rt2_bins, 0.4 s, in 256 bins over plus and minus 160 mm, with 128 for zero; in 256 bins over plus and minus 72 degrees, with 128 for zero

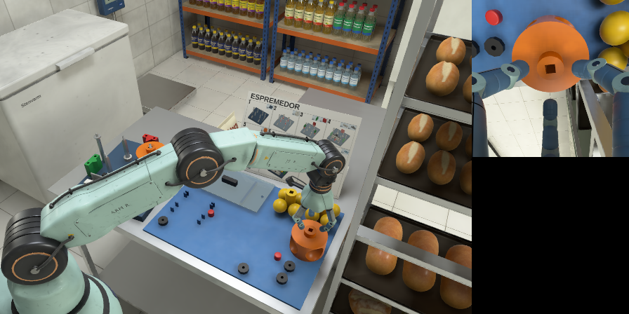R 508 -432 132, 0 1 -100, 80 -60 0, 52, tips 0 -34 147, 29 17 147, -30 17 147. Base. Camera -236 -592 1022, 65 37 -66, 50 -87 1

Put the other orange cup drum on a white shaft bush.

0 128 128 100 128 128 128 187 128 132 127 123 125 127 132 125 127 128 128 128
